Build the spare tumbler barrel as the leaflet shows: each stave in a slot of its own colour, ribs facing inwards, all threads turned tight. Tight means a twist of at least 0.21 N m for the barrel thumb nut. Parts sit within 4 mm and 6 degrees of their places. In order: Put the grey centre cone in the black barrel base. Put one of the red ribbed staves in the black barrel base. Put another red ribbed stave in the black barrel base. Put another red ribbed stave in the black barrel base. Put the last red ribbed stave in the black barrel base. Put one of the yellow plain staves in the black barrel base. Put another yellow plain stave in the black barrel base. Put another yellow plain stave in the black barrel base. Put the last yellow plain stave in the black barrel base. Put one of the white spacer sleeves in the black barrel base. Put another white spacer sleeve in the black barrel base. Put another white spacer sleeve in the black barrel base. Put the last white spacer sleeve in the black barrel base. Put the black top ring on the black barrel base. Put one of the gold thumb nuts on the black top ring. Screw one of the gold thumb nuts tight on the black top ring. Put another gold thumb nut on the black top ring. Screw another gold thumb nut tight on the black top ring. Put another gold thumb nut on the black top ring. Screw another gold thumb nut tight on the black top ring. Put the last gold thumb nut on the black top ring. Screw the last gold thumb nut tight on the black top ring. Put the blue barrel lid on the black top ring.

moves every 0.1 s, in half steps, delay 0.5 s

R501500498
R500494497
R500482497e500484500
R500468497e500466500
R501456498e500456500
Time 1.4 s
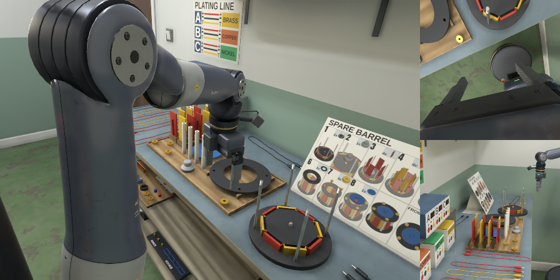C527 R508596384500600499549499413110e468511315

R501446498e498456499
R500446500e500456497
R500452500e498458499
R500460497e500460500
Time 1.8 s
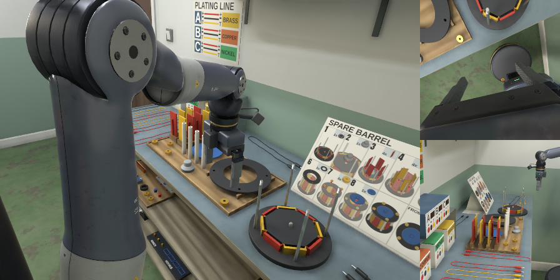C527 R508594384500600499549499413110e468510315

R500462497e500460500
R501460498e500460500
R501460498e500460500
R501466498e502460501
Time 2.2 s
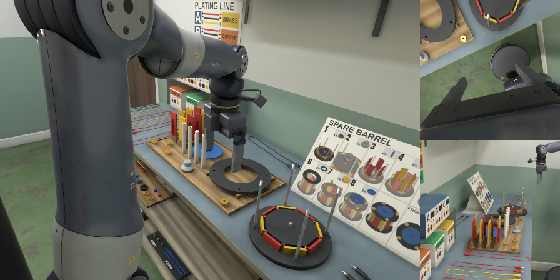C527 R508583384500600499549499413110e468500315

R500480497e502468504
hold
hold
hold
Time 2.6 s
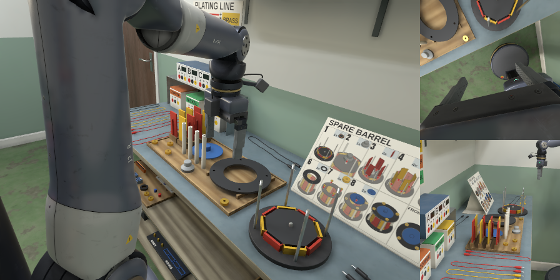C527 R508574384500600499549499413110e468492315

hold
hold
R501498498 B501503501
B503510503
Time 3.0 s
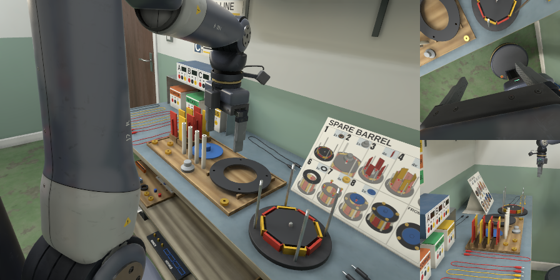C527 R508571384500600499549499413110e468485315

B506522506
B509533509
B512543511
B514550513
B516557515
